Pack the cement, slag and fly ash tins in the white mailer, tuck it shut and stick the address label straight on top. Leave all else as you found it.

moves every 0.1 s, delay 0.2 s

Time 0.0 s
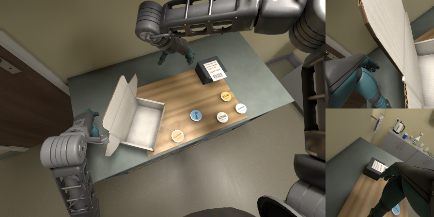C568 R517615348492600504596507527096t515488623i521606624m504606625r487607622e576540306 L443635282500600500537500407096t515512623i521394624m504394625r487393622e446647191

hold
R499501499
R496504496498501502500
R492509490496503506500e503509503
R487514484494506509500e507517505
R483518478491508512500e508525507
R480519474489511514500e510530507
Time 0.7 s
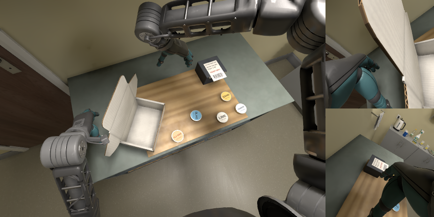C568 R516617346490599502596509526096t515488623i521606624m504606625r487607622e577541307 L443635282500600500537500407096t515512623i521394624m504394625r487393622e446647191

R479518471487514516500e513534506
R479515470484516517500e516537504
R481511472483519517500e518540502
R485506475482521516500e520539500
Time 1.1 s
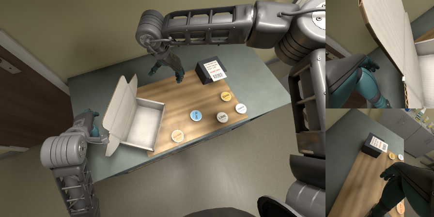C568 R506625334468594490594533506096t515488623i521606624m504606625r487607622e581554310 L443636282500600500537500407096t515512623i521394624m504394625r487393622e446647191

R489502478482522515500e520538497
R493499483482522513500e522537494
R498496489482521511500e521534492
R502495493483519509500e519530491
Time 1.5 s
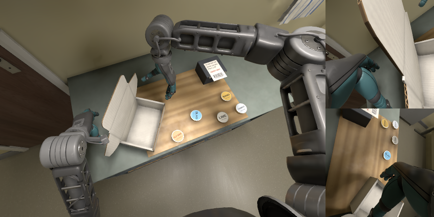C568 R499627324445582482583549473096t515488623i521606624m504606625r487607622e589570310 L443635282500600500537500407096t515512623i521394624m504394625r487393622e446647192

R504495496485517507500e517524491
R505495498488514505500e514519492
R505496500491511504500e511515493
R504497501494507503500e508510495
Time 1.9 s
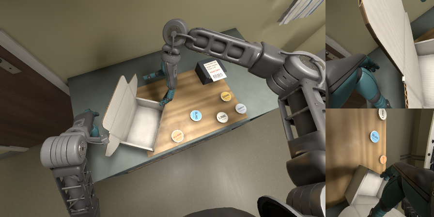C568 R498625319427566483559547434096t515488623i521606624m504606625r487607622e597583306 L443636282500600500537500407096t515512623i521394624m504394625r487393622e446647191

R502499500497504501500
hold
hold
hold
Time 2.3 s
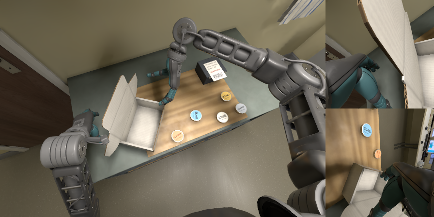C568 R500623319423562486548542423096t515488623i521606624m504606625r487607622e601587304 L443635282500600500537500407096t515512623i521394624m504394625r487393622e446647192

R500499500 L500499500
R500494500e499495500 L500494500e500494499
R500487500e499488500 L500487500e500486499
R500481501e499481500 L500481500e500480500
R500476501e499478501 L500476500e500479503
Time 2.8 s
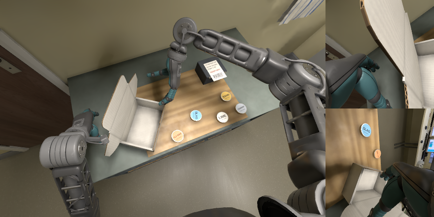C568 R500623319423562486548542423096t515488623i521606624m504606625r487607622e601588304 L443635282500600500537500407096t515512623i521394624m504394625r487393622e446647192

R500474500e500477501 L500474500e499478505
R500477500e500478500 L500477500e500479502
R500480500e500480500 L500480500e500479500
R500481500e500480500 L500481500e500479499
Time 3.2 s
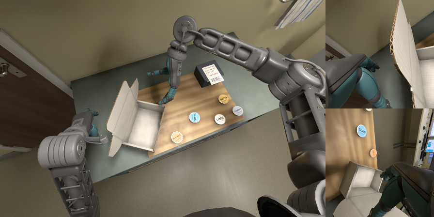C568 R500621320423562486549542424096t515488623i521606624m504606625r487607622e601587304 L443634282500600500537500407096t515512623i521394624m504394625r487393622e446647193

R500480500e500479500 L500480500e500479500
R500479500e500479500 L500479500e500479500
R500479500e500479500 L500479500e500479500
R500480500e500479500 L500480500e500479500
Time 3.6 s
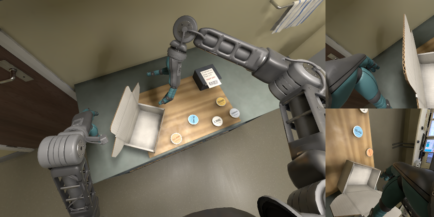C568 R500622320423562486548542423096t515488623i521606624m504606625r487607622e601587304 L443634282500600500537500407096t515512623i521394624m504394625r487393622e446647193

R500483500e500481500 L500483500e501480497
R500488500e500484499 L500489500e501482494
hold
hold
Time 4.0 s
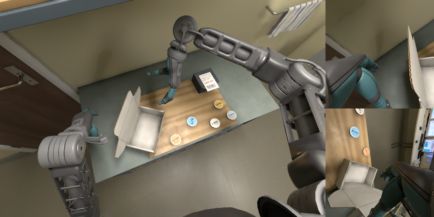C568 R500622320423562486548542423096t515488623i521606624m504606625r487607622e601587304 L443634282500600500537500407096t515512623i521394624m504394625r487393622e446647193

hold
hold
hold
L500499500 B500499502
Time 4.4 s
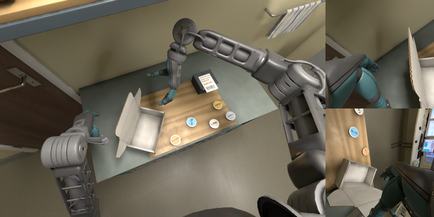C568 R500623320423562486548542423096t515488623i521606624m504606625r487607622e601588304 L443636282500600500537500407096t515512623i521394624m504394625r487393622e446647191

B500496510
R500500500 B500490524
B500484540
B500478553
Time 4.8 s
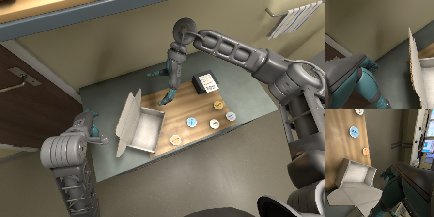C568 R500623320423562486548542423096t515488623i521606624m504606625r487607622e601588304 L443635282500600500537500407096t515512623i521394624m504394625r487393622e446647191

B498474562
B496471569
B496470572
B495470572
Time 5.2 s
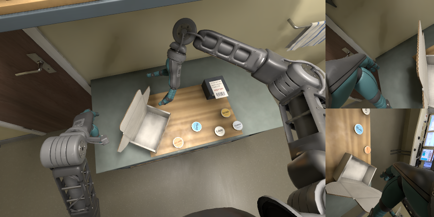C568 R500623320423562486549542424096t515488623i521606624m504606625r487607622e601588304 L443635282500600500537500407096t515512623i521394624m504394625r487393622e446647191

B493473567
B492477559
B492481549
B494487536
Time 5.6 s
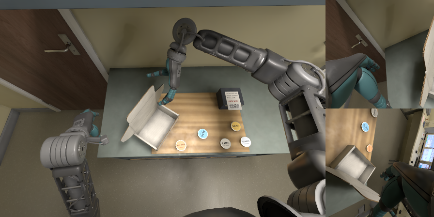C568 R500623320423562486549542424096t515488623i521606624m504606625r487607622e601588304 L443635282500600500537500407096t515512623i521394624m504394625r487393622e446647191

B497493521
hold
hold
hold
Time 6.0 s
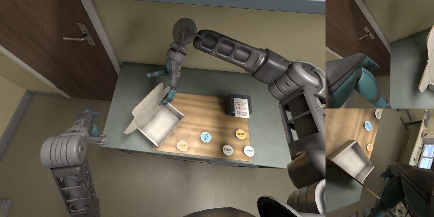C568 R500623319423562486549542423096t515488623i521606624m504606625r487607622e601588304 L443636282500600500537500407096t515512623i521394624m504394625r487393622e446647191

hold
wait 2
Ri501500500r500495501
Rm501500500r500472499
Ri502500500m502500500r501440477
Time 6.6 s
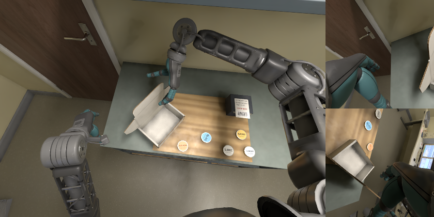C568 R500623320423562486548542423096t515488623i521606624m504606625r487607622e601588304 L443635282500600500537500407096t515512623i521394624m504394625r487393622e446647191

Rr502442452
Rr505467452
Rr502492468
hold
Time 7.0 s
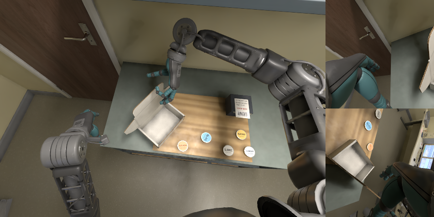C568 R500623320423562486548542423096t515488623i523605624m506606625r490542588e601588304 L443635282500600500537500407096t515512623i521394624m504394625r487393622e446647191

Rr500500494
R505502498499502500500t500509501i501488501m500491500
R518508493495508499500t500512501i501487501m500488500
R533514488491515498500t500508501i500494500m500488500
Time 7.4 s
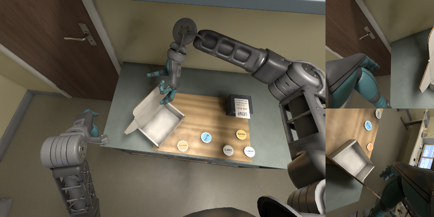C568 R500623320423562486548542423096t515488623i523606624m506606625r490540567e601588304 L443635282500600500537500407096t515512623i521394624m504394625r487393622e446647191

R544519484489520498500t500505500i500497500m500495500
R549522482487523497500t500504500i500498500m500499500
R550524481486524497500t500511501i500493501m500497500r500500498
R550525480486524497500t500503500i500499500m500498500r500499500
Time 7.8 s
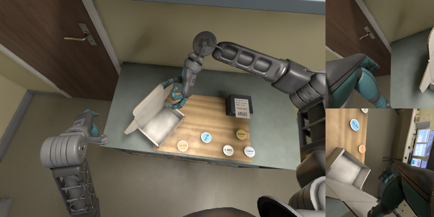C568 R515630314423563496529530409079t515499624i524594625m506594625r490540566e616589297 L443635282500600500537500407096t515512623i521394624m504394625r487393622e446647191

R549526479486524496500t500499500m500499500r500500501
R548526479486524495500r500500501
R546525480486524495500
R545524480486525495500
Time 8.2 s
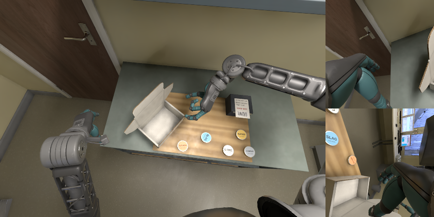C568 R536641306428569511494509401073t515503625i524591626m506592625r490540566e637583279 L443635282500600500537500407096t515512623i521394624m504394625r487393622e446647191

R545524479487525495500t500499500
R545524479488524494500
R544524479487524494500
R543523479487525494500
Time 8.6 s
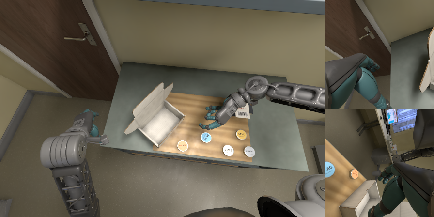C568 R557652298440577521458492410075t515502625i524592625m506592625r490540566e649570264 L443635282500600500537500407096t515512623i521394624m504394625r487393622e446647191

R542523479488525493500e505479479
R542523479488524492500
R542522479488524493500
R542522479487524492500
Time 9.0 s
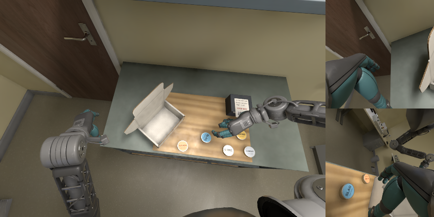C568 R576663289457587525426483434076t515501625i524592625m506592625r490540566e652558254 L443635282500600500537500407096t515512623i521394624m504394625r487393622e446647191

R542522479487524492500
R541522478488524492500
R541522478488524492500
R541521479488524491500
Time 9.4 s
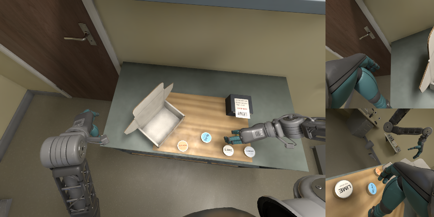C568 R595673280476595520406483469076t515501625i524592625m506592625r490540566e653552249 L443635282500600500537500407096t515512623i521394624m504394625r487393622e446647191

R540520480488523491500
R537519481488522492500
R531516484490518494500
R522511489493513496500
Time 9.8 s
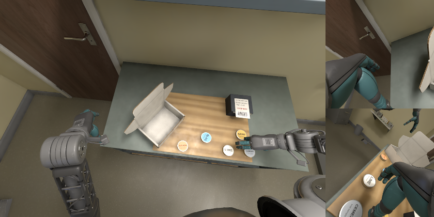C568 R613682271494599508400493506076t515501625i524592625m506592625r490540566e653551246 L443635282500600500537500407096t515512623i521394624m504394625r487393622e446647192

R511506495497507497500
hold
hold
hold
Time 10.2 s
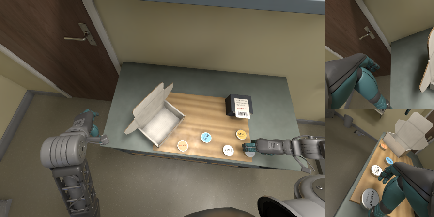C568 R622686267500600500403500523076t515501625i524592625m506592625r490540566e653552245 L443635282500600500537500407096t515512623i521394624m504394625r487393622e446647192

hold
R501508500
R502517501
R502521502
R502520501
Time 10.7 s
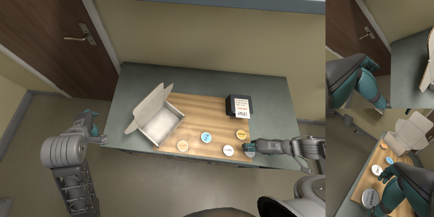C568 R622687267500600500403500523076t515501625i524592625m506592625r490540566e653553246 L443635282500600500537500407096t515512623i521394624m504394625r487393622e446647192

R501517500
R500513500
R500508500
hold
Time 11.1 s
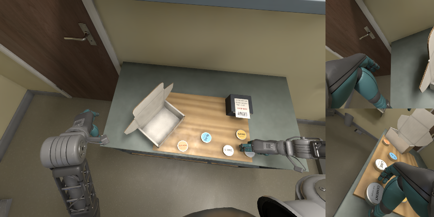C568 R623696267500600500403500523076t515501625i524592625m506592625r490540566e653561250 L443635282500600500537500407096t515512623i521394624m504394625r487393622e446647192

R501501500
hold
Rt500505500i500494500m500494501
Rt500511500i500488500m500488501
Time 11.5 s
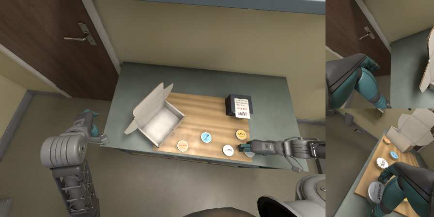C568 R622697268500600500403500523076t515501625i524592625m506592625r490540566e653562251 L443635282500600500537500407096t515512623i521394624m504394625r487393622e446647191

Rt500511500i500488500m500488500
Rt500510500i500489500m500488500
Rt500497500i500495500m500488500
Rt500501500i500499500m500500499
Rt501508499i499497499m500499499r500500498
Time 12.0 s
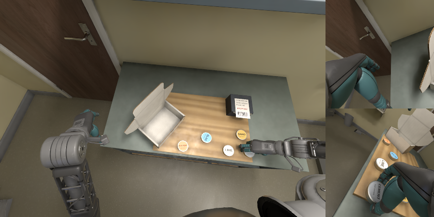C568 R622697268499600501403499523056t515511625i524580626m506585625r490540566e653562251 L443635282500600500537500407096t515512623i521394624m504394625r487393622e446647191

Rt501516498i499496499m500497499r500500497
Ri499493499m500495499r500500497
Rt501512499i499488499m500493499r500500497
Rt502512499i499486499m500494500r500500497
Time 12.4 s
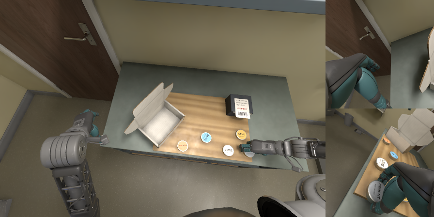C568 R622697268500600500403500523053t515514624i524581625m506583625r490540564e653562251 L443635282500600500537500407096t515512623i521394624m504394625r487393622e446647191

Rr500500497
Rt502513499i499488499r500500497
Rr500501497
hold
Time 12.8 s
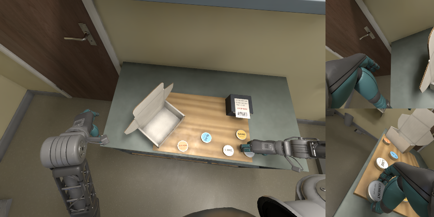C568 R622697268500600500403500523050t515514624i524580625m506579625r490540561e653562251 L443635282500600500537500407096t515512623i521394624m504394625r487393622e446647191

hold
R501499499t501514498r500501498
R501491499
R497481501500501500500e502484486
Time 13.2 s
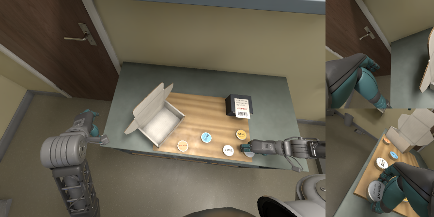C568 R622697268500600500403500523050t515514624i524580625m506579625r490541558e653562251 L443635282500600500537500407096t515512623i521394624m504394625r487393622e446647191

R480475507500504500500
R460474513500508500500
R446479517501509500500
R441486519501508501500
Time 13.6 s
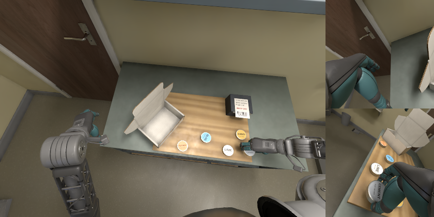C568 R617689269500600500404500527050t515514624i524580625m506579625r490542556e654557246 L443635282500600500537500407096t515512623i521394624m504394625r487393622e446647192

R439490521500506501500
R439491523500504501500
R439490525501503500500
R440489525501502500500
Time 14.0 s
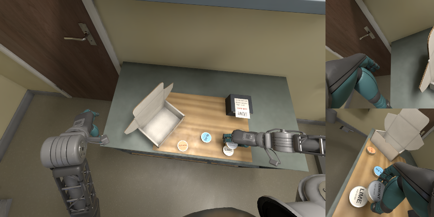C568 R591684278500600500407500537050t515514624i524580625m506579625r490542556e654558247 L443635282500600500537500407096t515512623i521394624m504394625r487393622e446647191

R442488526
R442487528500499501500
R442486528500498501500
R442487528500497501500
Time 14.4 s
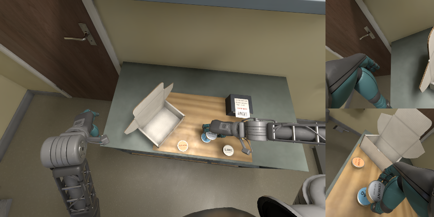C568 R565679288500600501408500539050t515514624i524580625m506579625r490542556e651568257 L443635282500600500537500407096t515512623i521394624m504394625r487393622e446647191

R443489529500497500500
R443491529500496500500
R443493529500496500500e462520543
R445495528500496500500t503514499i499488499r500501500e459515541
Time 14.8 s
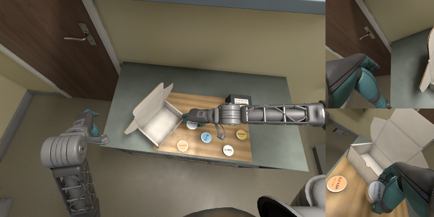C568 R543675299500600500407500536050t514514624i524580625m506579625r490542556e642580274 L443635282500600500537500407096t515512623i521394624m504394625r487393622e446647191

R453496524501497500500
R464498518501498500500
R481500509
R494499504
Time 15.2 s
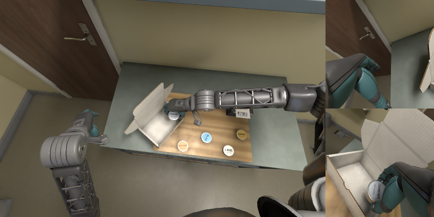C568 R518672311500600500405500530050t515514625i524579626m506578625r490543556e625587290 L443635282500600500537500407096t515512623i521394624m504394625r487393622e446647192

hold
R501500500
hold
hold
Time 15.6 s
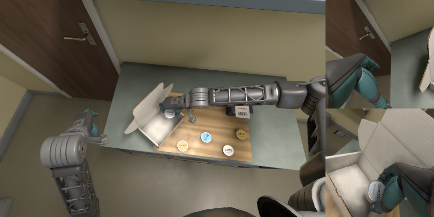C568 R515672313500600500404500529050t516513625i524579626m506578625r490543556e621589294 L443635282500600500537500407096t515512623i521394624m504394625r487393622e446647192

R500513500
R500526501
R499537500
R499542501
R500539500
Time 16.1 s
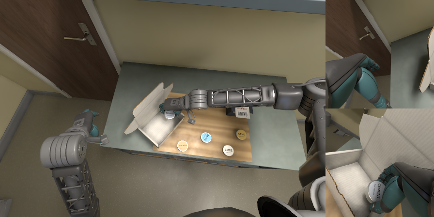C568 R515677313500600500404500530050t516513625i524579626m506578625r490543556e619591293 L443635282500600500537500407096t515512623i521394624m504394625r487393622e446647192

R500531499t501515498m500497499
R500522500
R500514500
R500506500
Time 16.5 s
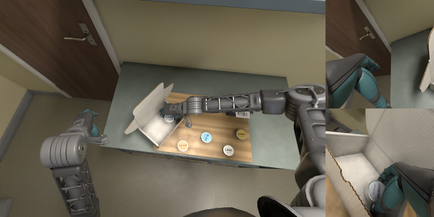C568 R515693313500600500404500529050t516513625i524579626m506578625r490543556e615600293 L443635282500600500537500407096t515512623i521394624m504394625r487393622e446647192

hold
hold
Rt501511499i499492499m500498499
Rt500504500i500497500m500499500
Rt500499500i500501500m500501500
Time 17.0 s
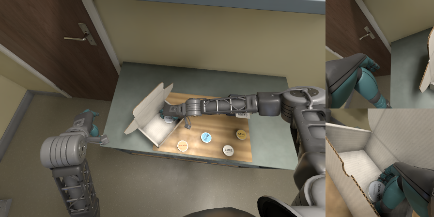C568 R515697313499600500404499529050t515513625i524579626m506578625r490543556e613601293 L443635282500600500537500407096t515512623i521394624m504394625r487393622e446647192

Rt500497500i500503500m500503500
Rt500495500i500505500m500505500
Rt500491500i499511500m500509501r500498504
Rt500491500i499511500r500497506
Rt500492499i499510499m500505500r500497507
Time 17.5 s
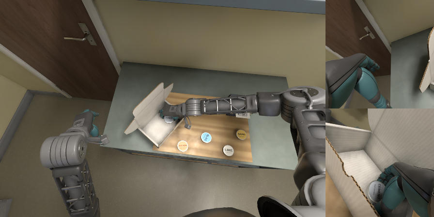C568 R515697313499600500404499529055t515511625i524581626m506581625r490543556e613601293 L443635282500600500537500407096t515512623i521394624m504394625r487393622e446647192

Rt500498499r500499506
R500502500t500501500r500500504
R500500500t501508501i500495501m500499501r500501501
R500492500t501514501i500491501m500497501r500500497
